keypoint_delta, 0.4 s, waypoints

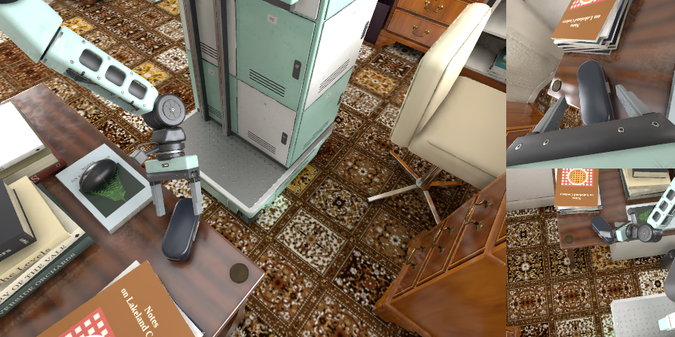R -151 608 314, 14 65 -75, -93 36 13, 90. Camera 674, 3 81 58, 100 -3 0

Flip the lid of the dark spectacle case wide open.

R503522476501499500501499500
